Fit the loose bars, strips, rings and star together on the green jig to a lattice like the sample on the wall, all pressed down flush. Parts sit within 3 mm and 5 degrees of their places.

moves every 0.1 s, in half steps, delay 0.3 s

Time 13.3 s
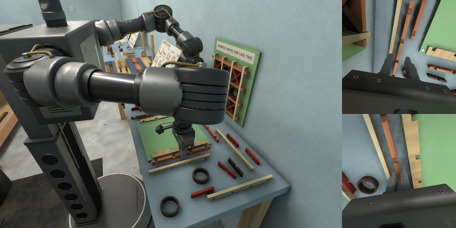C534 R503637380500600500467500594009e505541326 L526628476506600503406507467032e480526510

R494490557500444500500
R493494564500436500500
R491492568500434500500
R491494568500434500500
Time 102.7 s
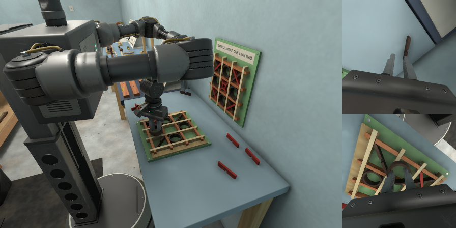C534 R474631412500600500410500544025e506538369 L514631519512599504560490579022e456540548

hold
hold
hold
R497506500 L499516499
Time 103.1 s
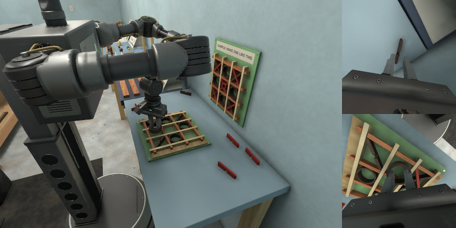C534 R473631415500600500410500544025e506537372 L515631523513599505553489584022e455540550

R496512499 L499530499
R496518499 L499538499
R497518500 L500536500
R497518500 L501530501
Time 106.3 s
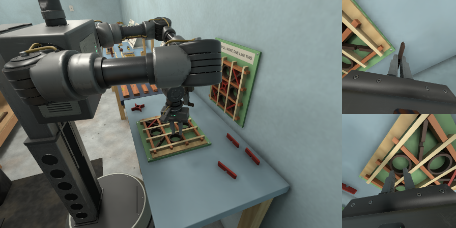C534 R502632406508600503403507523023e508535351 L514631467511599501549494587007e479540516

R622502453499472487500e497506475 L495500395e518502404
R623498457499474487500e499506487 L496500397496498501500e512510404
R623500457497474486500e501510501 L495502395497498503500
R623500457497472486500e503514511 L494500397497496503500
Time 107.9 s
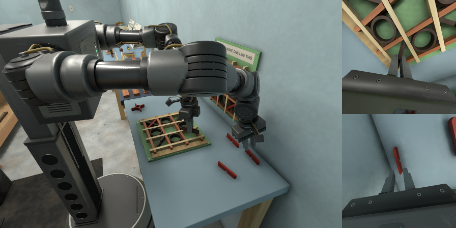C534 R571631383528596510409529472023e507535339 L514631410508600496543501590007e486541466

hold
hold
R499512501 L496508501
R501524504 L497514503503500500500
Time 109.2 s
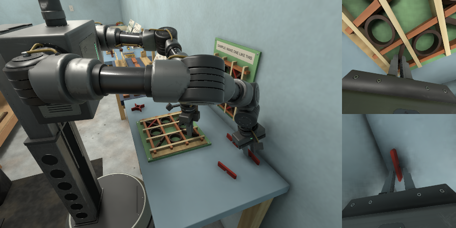C534 R573640384527596510408529472023e508542343 L514637410507600497543499590007e486545465

L496504501
hold
hold
R496500499
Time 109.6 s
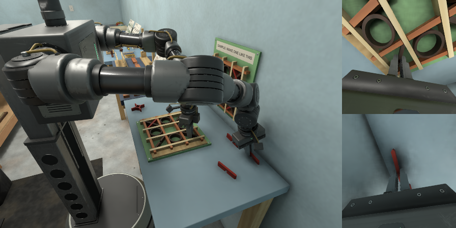C534 R573641384527596510408529472007e508543343 L514639410508600497543499590007e486547464

hold
hold
hold
L497500500
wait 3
L496502501500500500511
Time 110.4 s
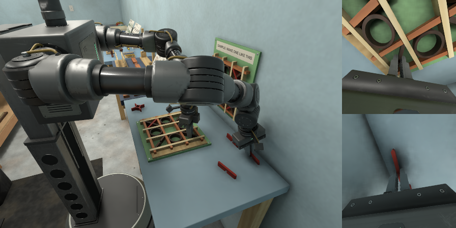C534 R573641384527596510408529472007e508543343 L514639410508600497543499590007e486546464

hold
hold
hold
hold
R492488497
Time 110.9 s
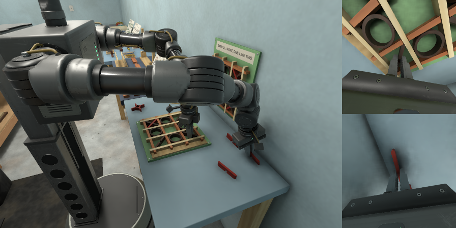C534 R573641384527596510408529472007e508543343 L514639410508600497543500590009e486547464

R487470496 L494500500
R482454496 L494498500
R475448497500502500500 L496494501
R465460507500506503500 L496482501
R456482518501512507500 L493466501
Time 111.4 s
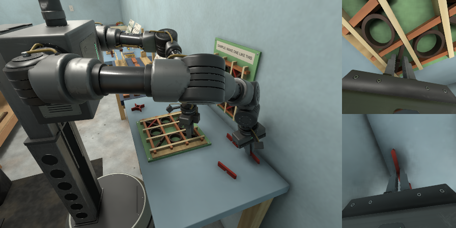C534 R572638383527596510409529472007e508540342 L514639410507600497543500590018e486547464

R446498528504518510500 L491468506500502500500
R439502532503522511500 L490482513500506500524
R435502536503524511500 L471494534501516501500
R433500538503524511500e504504530 L453496561503530500500
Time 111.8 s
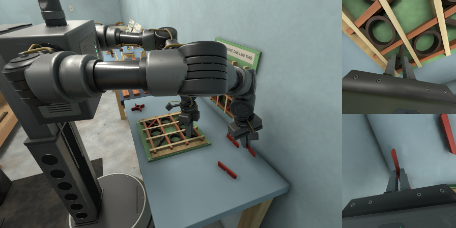C534 R566630385526596509407528476007e507534338 L513635410508600497543500590018e486544465

R435500536501524510500 L434498587504544501500
R435498539500524511500 L423498604504554501500e499482605
R432502539501524513500 L417498610506556503500
R433502538501524513500 L417498613506556503500
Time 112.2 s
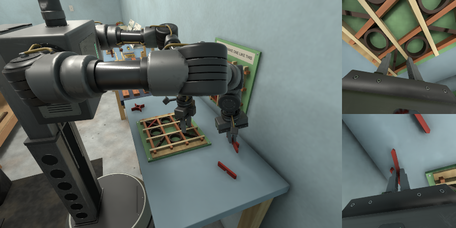C534 R555630391521597508403522491007e507534339 L510632415507600497550499586042e487541474

R435502534500524511500 L417500610504558504500
R435502536500524511500 L416502611504558504500
R433500538499524510500e503508537 L416502611504558504500e470490600
R433500538499524510500e503508540 L416502611506558503500
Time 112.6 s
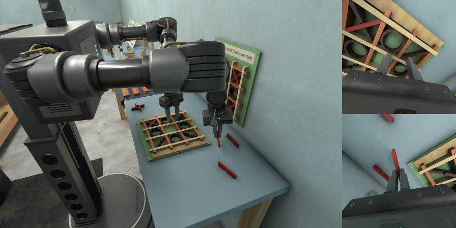C534 R540630399513599505401513511007e508535344 L492631439506600498582497558042e485537495

R435500536499524510500e501510541 L416500611504558504500
R435504536499524510500 L417502610504556504500
R445502529500520508500 L430502591503546503500
R459500524500516506500e498506530 L447502569501536501500
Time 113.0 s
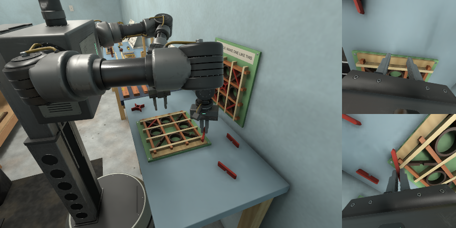C534 R527630407507600503404506528007e508536350 L475631462503600499598497519042e479535516

R474500511499510504500e498498524 L467502538501522501500
Re498498518 L486502514
hold
hold
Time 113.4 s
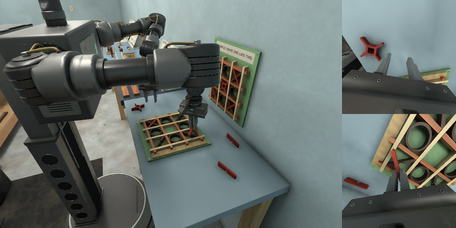C534 R516630414502600502409501542007e508537356 L461631481501600499599499485042e468536534

hold
L496500499
hold
R497500500
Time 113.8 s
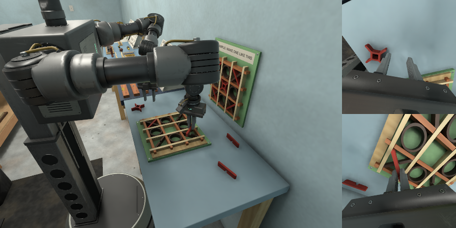C534 R515630414501600501410500543007e508536357 L460631483500600500598500481042e467536536

R497500500
hold
hold
R497506500
R497512500
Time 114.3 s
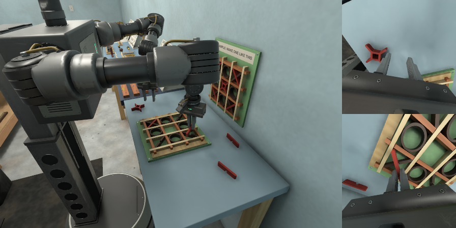C534 R515630414501600501410500543007e508536357 L459631483500600500598500481042e467536536

R497516500
R496518499500498500500
R496520499
R496520499
R497520500
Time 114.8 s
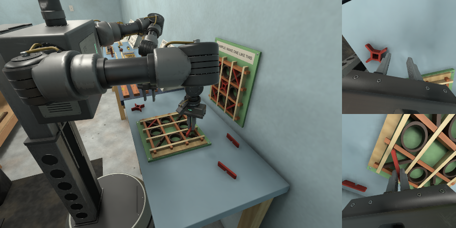C534 R515632414501600501410500543007e508538357 L459631483500600500598500481042e467536536

R499520499
R499520499
R496518499
R494506500
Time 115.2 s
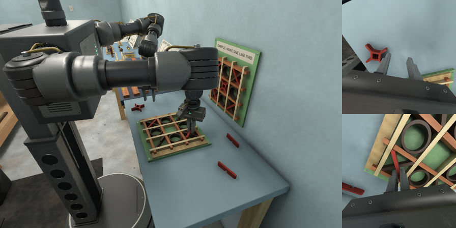C534 R515636414501600501409500542007e508541358 L459631483500600500598500481042e467536536

R494502500
R497500500
R497500500
hold
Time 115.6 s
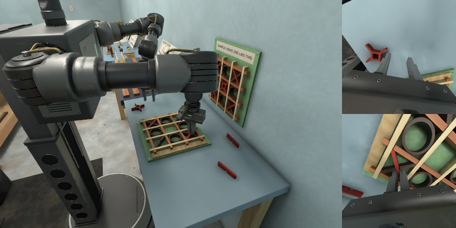C534 R515638414501600501410500543007e508542358 L459631483500600500598500481042e467536536

hold
R497500500500500500510
R497500500500500500506
hold
hold
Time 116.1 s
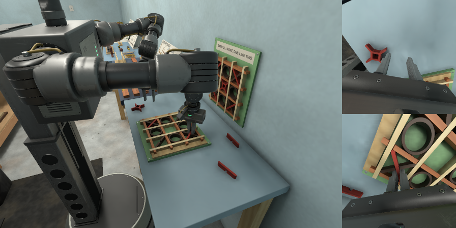C534 R515638414501600501410500543007e508542358 L459631483500600500598500481042e467536536

hold
R496498499
R496496499
R499494499
R499486499
R496472499
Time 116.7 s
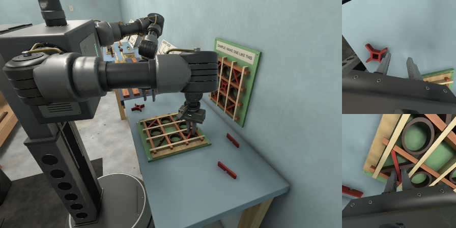C534 R515638414500600501409500543013e508542358 L459631483500600500598500481042e467536536

R497470497
R503484497500498497500
R520496494500488494509
R544500490501474490500e500490497
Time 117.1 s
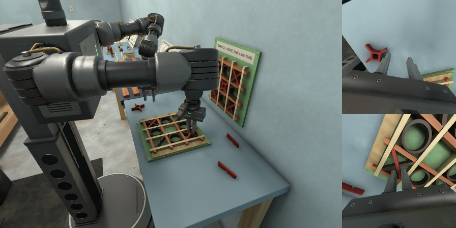C534 R515634414501600501409500542013e508540357 L459631483500600500598500481042e467536536

R565498486503462483500e500486489
R578498482503454477500e500490486
R585498481500450475500e500494489
R589498479497448475500e500498492
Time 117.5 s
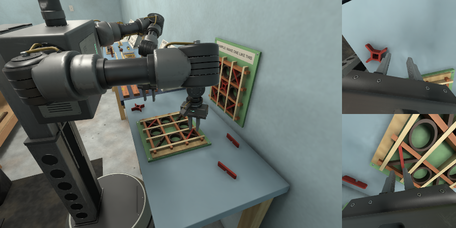C534 R520632413504600502406503534022e508537356 L459631483500600500598500481042e467536536

R589498479497448475500e500498492
R588498481496450473500
R576498484495456475500
R558498488494466480500
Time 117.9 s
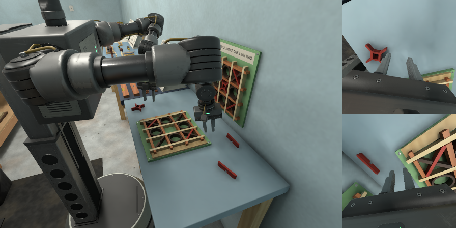C534 R538632410519598507402519500022e508534353 L459631483500600500598500481042e467536536

R534500492496480487500
hold
hold
R497500500
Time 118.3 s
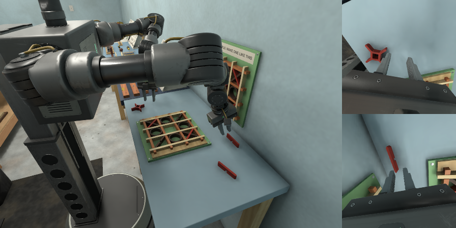C534 R554631407532594511411534469022e508533350 L459631483500600500598500481042e467536536

hold
hold
R496498499 L497498500
R496488499e501496510 L497490500e496490504
R496474499e501482510 L496476499e497476503
